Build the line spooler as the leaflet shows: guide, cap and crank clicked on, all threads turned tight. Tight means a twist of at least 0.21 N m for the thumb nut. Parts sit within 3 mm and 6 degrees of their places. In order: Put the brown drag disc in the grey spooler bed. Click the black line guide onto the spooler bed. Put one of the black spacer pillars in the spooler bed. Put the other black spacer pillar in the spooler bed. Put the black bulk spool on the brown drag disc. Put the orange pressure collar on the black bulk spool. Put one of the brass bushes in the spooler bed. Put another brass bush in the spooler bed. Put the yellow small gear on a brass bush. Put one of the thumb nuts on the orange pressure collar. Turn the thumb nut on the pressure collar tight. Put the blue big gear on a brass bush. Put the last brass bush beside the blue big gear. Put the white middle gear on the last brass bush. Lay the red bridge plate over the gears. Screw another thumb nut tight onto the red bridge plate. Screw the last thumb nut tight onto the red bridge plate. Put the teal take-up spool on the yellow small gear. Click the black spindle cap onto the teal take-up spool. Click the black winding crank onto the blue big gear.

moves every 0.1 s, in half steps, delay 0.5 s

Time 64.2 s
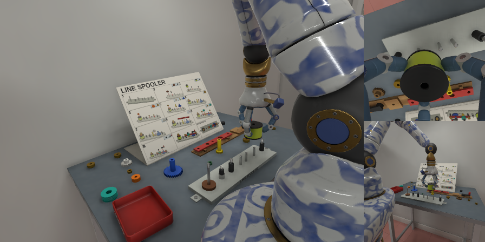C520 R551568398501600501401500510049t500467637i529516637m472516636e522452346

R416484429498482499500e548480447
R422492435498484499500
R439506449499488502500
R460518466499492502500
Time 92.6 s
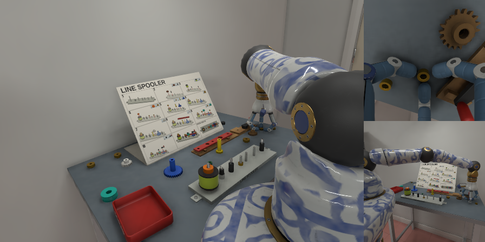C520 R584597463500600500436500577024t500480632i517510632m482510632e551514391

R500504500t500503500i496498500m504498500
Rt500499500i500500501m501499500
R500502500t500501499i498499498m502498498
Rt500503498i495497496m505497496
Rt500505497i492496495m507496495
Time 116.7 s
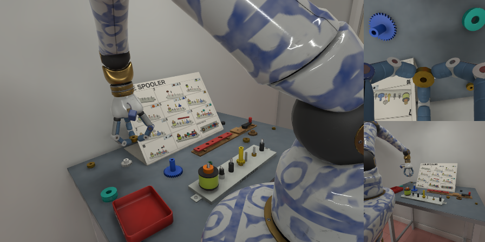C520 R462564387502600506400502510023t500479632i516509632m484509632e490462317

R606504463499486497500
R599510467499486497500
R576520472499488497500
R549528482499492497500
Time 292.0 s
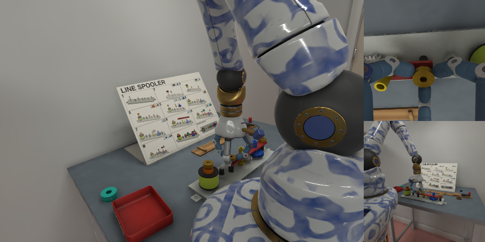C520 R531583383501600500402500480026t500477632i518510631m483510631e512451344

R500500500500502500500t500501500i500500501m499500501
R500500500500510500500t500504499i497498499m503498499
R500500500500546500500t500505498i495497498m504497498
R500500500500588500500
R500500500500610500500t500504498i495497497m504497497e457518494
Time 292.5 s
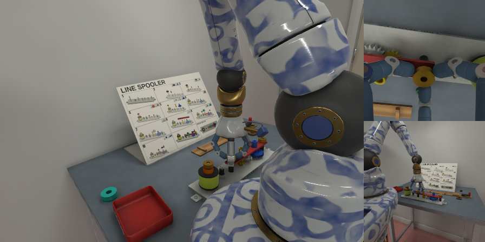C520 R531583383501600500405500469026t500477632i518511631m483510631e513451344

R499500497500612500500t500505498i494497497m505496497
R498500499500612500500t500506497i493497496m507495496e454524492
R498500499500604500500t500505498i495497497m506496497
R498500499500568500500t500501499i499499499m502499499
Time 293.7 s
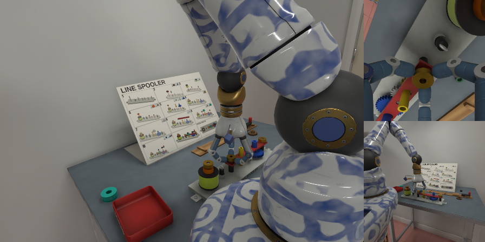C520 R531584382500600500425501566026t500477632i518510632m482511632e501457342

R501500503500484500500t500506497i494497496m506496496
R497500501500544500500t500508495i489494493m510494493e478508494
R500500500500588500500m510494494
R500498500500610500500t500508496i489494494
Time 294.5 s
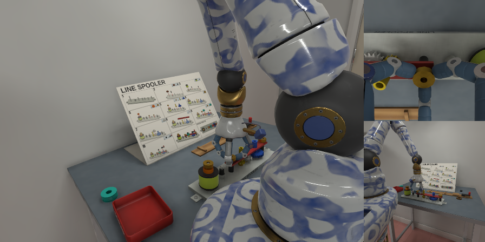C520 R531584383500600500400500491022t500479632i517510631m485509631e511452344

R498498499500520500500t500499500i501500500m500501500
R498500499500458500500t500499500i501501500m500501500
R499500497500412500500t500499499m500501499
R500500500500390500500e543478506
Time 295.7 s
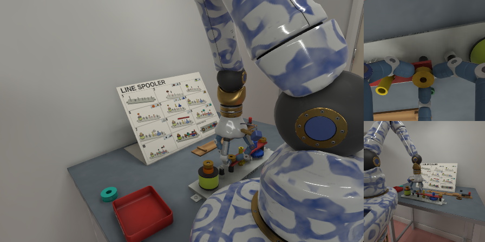C520 R531584382500600500401500490027t500477632i518511632m483510631e510452344

R500500500500612500500i493496496m505496497
R498500499500612500500t500506497i492496495m506496496
R498500499500606500500t500505498i494497497m505497497e457524492
R498500499500568500500t500502499i498499499m502499499
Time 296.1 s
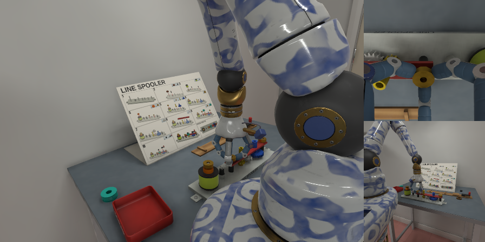C520 R531584382500600500400500492022t500479632i516510632m485509631e511452344

R498500499500518500500t500499500i501500500m500501500
R499500497500458500500t500499500i502500500m500501500
R498500499500412500500t500499500i502500500m500501500e534480505
R500498500500390500500
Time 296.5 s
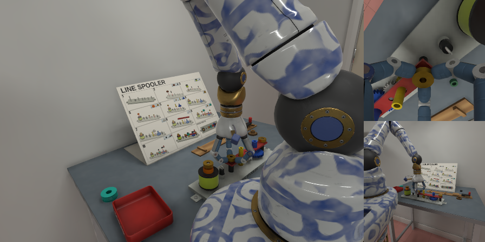C520 R531584383501600500426501567022t500479632i515510631m484509631e503456343

R500498500500384500500m501500499
R500500500500384500500m501500499e543482506
R500500500500392500500t500500499
R499498502500432500500
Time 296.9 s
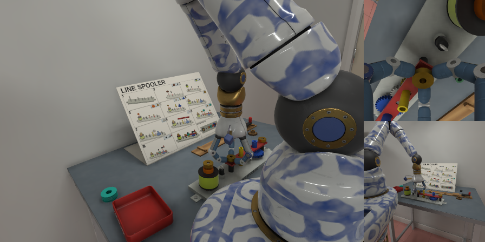C520 R531584383501600500425501566025t500478632i517510632m482510632e500457342

hold
R500500500
hold
Rt500503502i501500501m500499502
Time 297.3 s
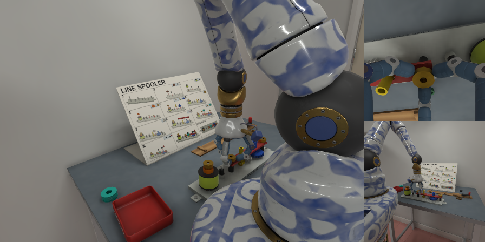C520 R531584382501600500401500489026t500477632i518510632m483510631e510452344

Rt500501501i499499500m500499501
R501500498500508500500t500503499i496497498m503498499
R501500498500546500500t500503498i495497497m504498497e479508497
R501500498500588500500i495497497m504497497
R500500500500610500500t500503498i495498497m505496497
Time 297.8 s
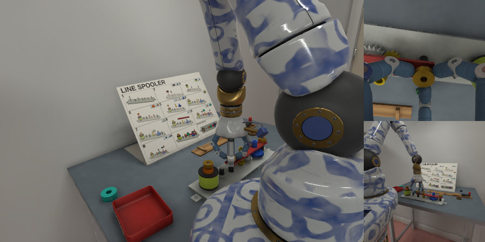C520 R531584383500600500405500470026t500477631i518511632m483511631e513451344

R498500499500614500500t500504498i494497497m505495497e456520493
R498500499500614500500t500505497i493497496m507495495
R498500499500606500500t500504498i495497497m506496496e456524493
R501500498500566500500t500501499i499499499m502499499
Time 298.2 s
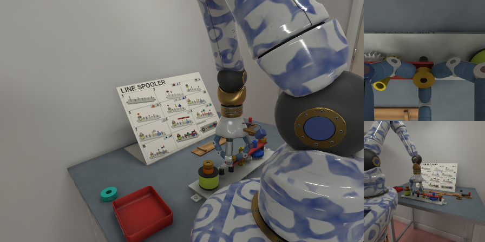C520 R531584382501600500400500491024t500479632i517509631m484510631e511452344

R499500497500518500500t500499500i501501500m500501500
R499500497500460500500t500498500i502501500m499501500
R498500499500412500500t500499500e534480505
R500498500500388500500i501500500
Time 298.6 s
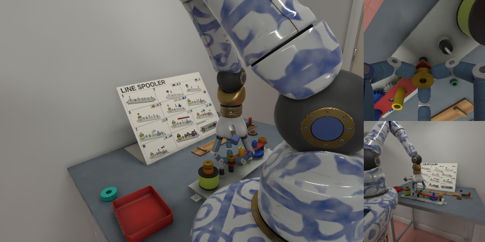C520 R531584383501600500426501567022t500479631i516509631m484509631e502456343

R500498500500384500500e544480507
R502498501500386500500
R500500500500394500500t500503501i499500501m499500501
R500500500500434500500t500502500i498500500m502499499
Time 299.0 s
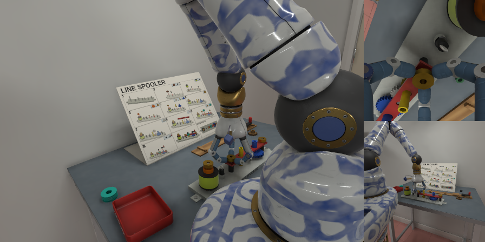C520 R531584382501600500426501567026t500478631i517510631m482511632e500457342

R500500500500484500500t500505498i494497497m506496497
R499500502500544500500t500507496i491495494m509494494e477508496
R499500502500588500500i492495495m508495495
R500500500500608500500t500507497i491495495m508494495
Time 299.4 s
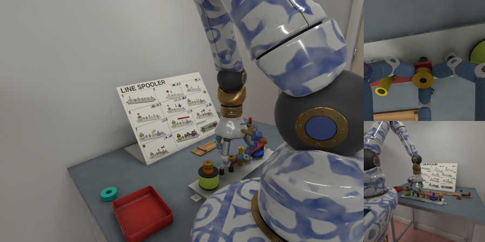C520 R531584382501600500401501490027t500478631i518510631m482511632e509452344

R498500499500612500500t500508496m509494495e457520492
R498500499500614500500
R498500499500606500500t500505497i493496496m506495496e456524493
R500500500500568500500t500502499i498499499m502498499
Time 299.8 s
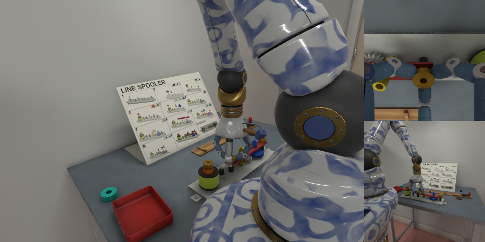C520 R531584382501600500400501492022t500480631i516509631m484510631e511452344

R498498499500518500500t500499500i501500500m500500499
R499498497500458500500t500499500i501501500m499501500
R501500498500412500500t500499500i501501500e534482505
R500500500500390500500
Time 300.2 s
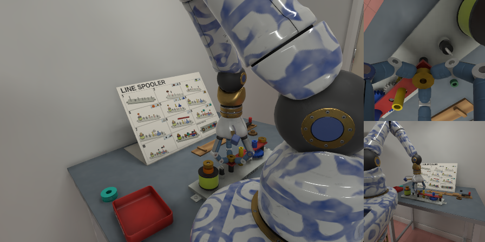C520 R531584382501600500426501567022t500480632i516509631m484510631e502456343

R500500500500384500500m501500499
R500498500500386500500e543482506
R502498501500394500500i499500501m501499501
R499500502500432500500t500503500i498499500m501499500
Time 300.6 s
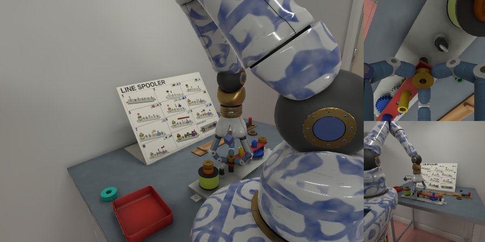C520 R531584382501600500425501566026t500478632i517510631m481511632e500457342

R499500502500482500500t500506498i494496497m506496497
R500500500500542500500t500508496i491494494m509495494
R500500500500588500500t500506497i493495495m507496496e462514494
R500500500500610500500t500506496i492495494
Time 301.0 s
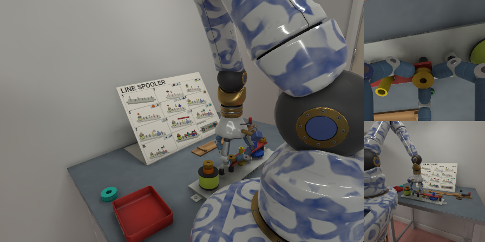C520 R531584382500600500401500490026t500478632i517510632m482511631e509452344

R498500499500614500500t500506497m506495496
R499500497500612500500i492496495e455524491
R498500499500606500500t500505498i494497497m505497497
R498500499500568500500t500501499i498499499m502499499
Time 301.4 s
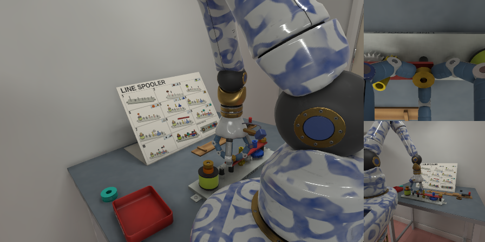C520 R531584382500600500400500491022t500480632i516509632m484510631e511452344

R499498497499520502500t500499500i501500500m500501500
R499498497500458500500t500498500i502500500m499501500
R500500500500412500500e532482504
R500500500500388500500
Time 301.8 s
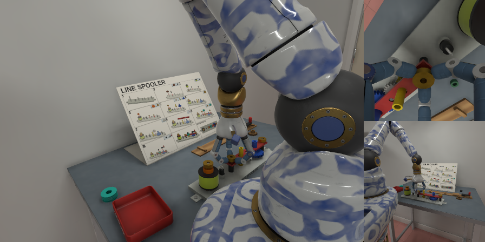C520 R531584383501600500426501567022t500480632i516509631m484510631e502456343

R500500500500384500500
R500498500500384500500e540480506
R502498501500394500500
R500500500500432500500
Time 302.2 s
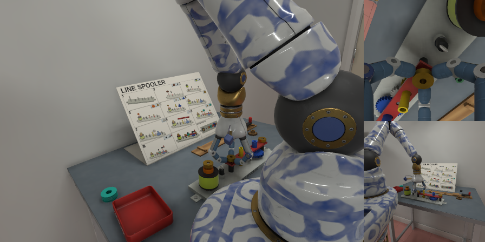C520 R531584382501600500425501566026t500478632i517510631m481511632e500457342

R500500500
R500500500500496500500
hold
hold
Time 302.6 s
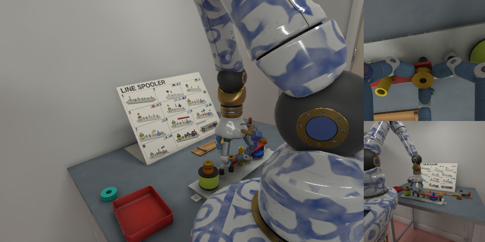C520 R531584382500600499401500489027t500477632i518510631m482511631e509453344

Rt500501500i501501501m501499501
R500498500500510500500t500503500i499500500m501499500
R500500500500548500500t500505498i495498498m504497498
R500500500500588500500e463514493
R500500500500608500500t500504498i495497498
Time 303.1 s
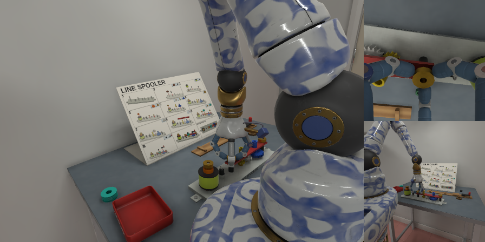C520 R531584382500600499405500469027t500477632i518510631m482511631e512451345

R498500499500612500500t500504498i495497497m505496497
R500500500500614500500t500505497i494497496m506496496e454524492
R498500499500604500500t500504498i495498497m505497497
R498500499500566500500t500501499i498499499m502499499
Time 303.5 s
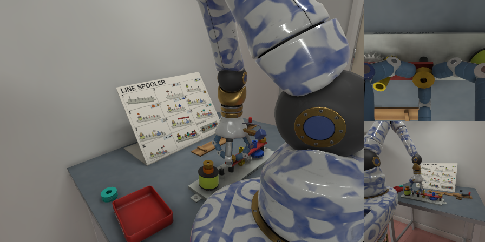C520 R531584382500600500400500493024t500479632i517510631m483511631e511452344

R500498500500518500500t500499500i501500500m499500500
R498498499500460500500t500498500i502501500m499501500
R498500499500412500500e531482506
R503500499500390500500
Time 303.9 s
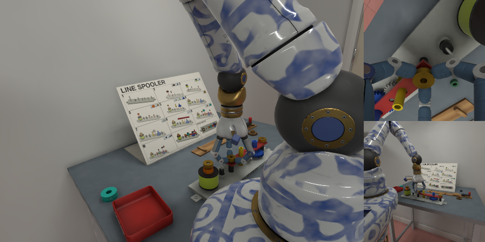C520 R531584383501600500426501567023t500480632i516509631m483510631e502456343

R502498501500386500500
R500498500500386500500e541482505
R500498500500392500500t500503501i499500502m501499501
R500500500501432498500t500503500i499499500m501498500
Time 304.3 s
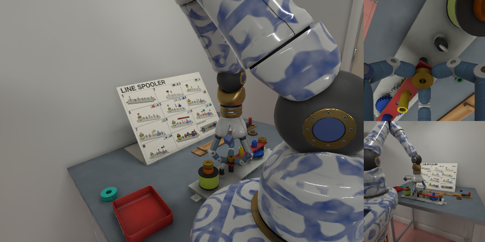C520 R531584382501600500425501566026t500478632i517510631m481511632e500457342

R500500500500484500500t500506498i495497497m505496497
R500500500500544500500t500508495i490494493m509494494
R499500502500588500500t500508495m510494494e464514495
R498500499500610500500t500507496i492496495m507495495
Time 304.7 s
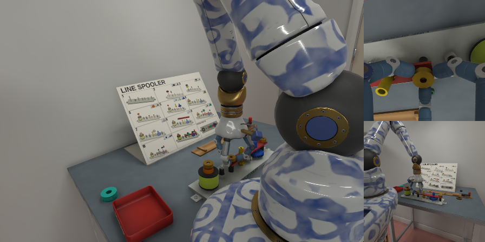C520 R531584382500600500401500490027t500478632i518510631m482512631e509453344

R498500499500612500500m508494495
R498500499500612500500m507495495e454524492
R498500499500604500500t500505497i494497497m505496497
R498500499500568500500t500502499i498499499m502499499
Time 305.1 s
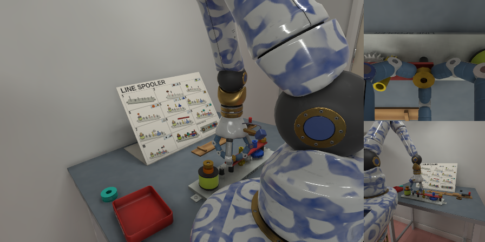C520 R531584382501600500400501492023t500480632i516509631m484510631e511452344

R500498500499520502500t500499500i501500500m501500500
R498500499499460502500t500499500i501500500m499500500e513492501
R498500499500412500500t500499500i501500500
R501498498500390500500
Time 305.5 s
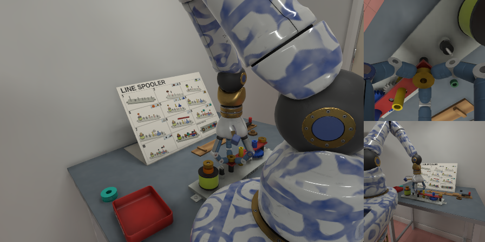C520 R531584382501600500426501567022t500480632i516509631m484510631e502456343

R502498501500386500500e542478507
R502500501500386500500m501501499
R500500500501394498500t500502500m501500500
R500500500502432501500t500505498i495498498m505497498
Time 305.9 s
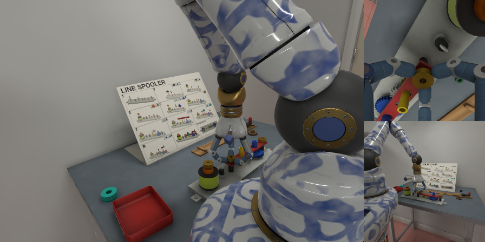C520 R531584382500600499425501566025t500478632i517509631m482511632e500457343

R499500502500484500500t500508496i491495495m509494495e500500500
R499500502500544500500t500509495i489494494m510494494
R497500501500588500500i491494494e463514493
R500500500500610500500m507494496
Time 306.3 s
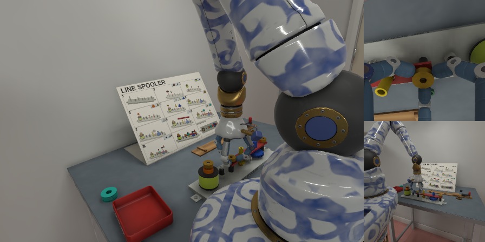C520 R531584382501600499401501489026t500478632i518510631m482511631e509453344

R500500500500614500500i492495495
R500498500500614500500t500507496i492496496m506494496e454524492
R500500500500604500500t500505497i494497497m504495497
R498500499500568500500t500502499i498499499m502498499
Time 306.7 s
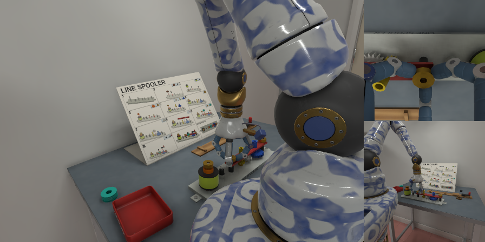C520 R531584382501600500400501492022t500480632i516509631m485511631e510452344

R501498498500520500500t500499500i501500500m500501500
R501500498500458500500t500499500m500501500e514492503
R500500500500412500500t500499500i501500500
R500500500500390500500m500500499
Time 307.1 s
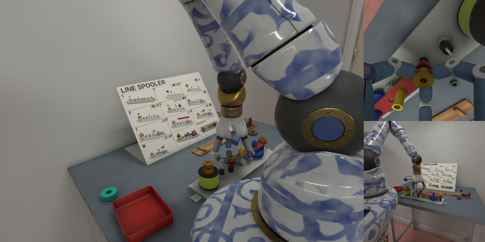C520 R531584383501600500426501567022t500480632i516509631m485511631e502456343

R500498500500386500500i500500499e543478506
R500498500500386500500i500500499
R500498500500394500500t500500499
R502500501500432500500
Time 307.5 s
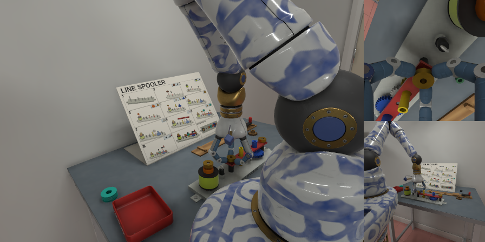C520 R531584382501600500425501566025t500478632i517509631m483512632e499457342

R500500500500474500500
hold
hold
hold
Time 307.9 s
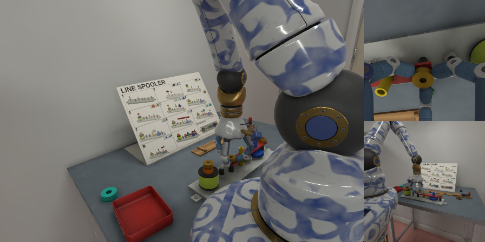C520 R531584382501600500401501490026t500478632i517510631m483512631e508453344

Ri499499500
Rt500500501i501501502m498499502
Rt500503500i498499500m501497500
R500500500500526500500t500504499i496498499m503496499e484508496
R500500500500570500500m504497498
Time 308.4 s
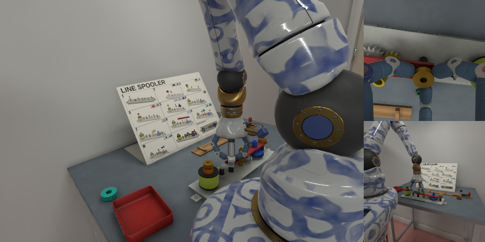C520 R531584382500600500405500470026t500477632i518510631m483512631e512451345

R499500502500602500500t500504499i495498498m504497498
R500500500500612500500t500505498i494497497m505497497e455520495
R498500499500612500500t500506497i493497496m506496496
R498500499500612500500t500506497i493496496m507496496
R500500500500588500500t500503498i497498498m504498498e464522494
R498500499500546500500t500499500i501500500m501500500
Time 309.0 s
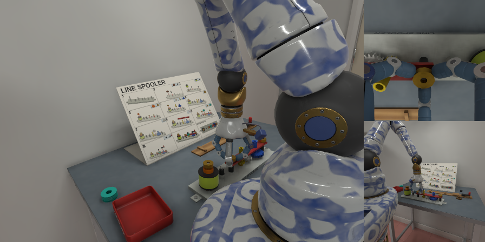C520 R531584382501600500400501492024t500479632i517510631m483510631e509453344

R498500499500488500500i501501500m499500500
R500500500500432500500t500499500i502501500m499501500
R500500500500398500500e540478506
R500498500500386500500
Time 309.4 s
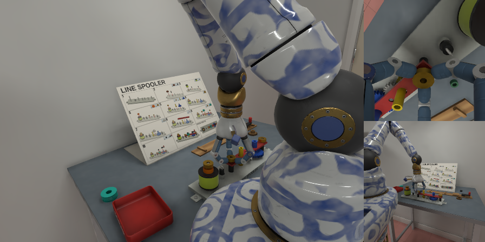C520 R531584382501600500426501567023t500480632i516510631m483510631e500457343

R500498500500386500500e542480507
R502498501500386500500
R500500500500412500500t500501500i500500501
R500500500500456500500t500505498i496498498m504497498
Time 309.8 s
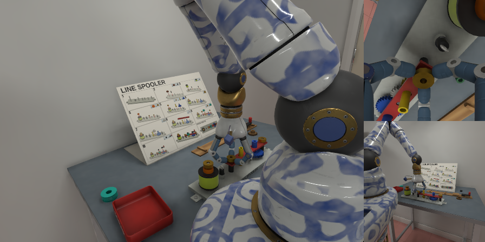C520 R531584382501600500425501566026t500478632i517510631m482510632e500457343

R500500500500514500500t500508496i492495495m508495495
R500500500500568500500t500509495i490494493m510493493e469512494
R500500500500602500500t500508496i491495495m509494495
R498500499500614500500t500508496i490495495m509494495
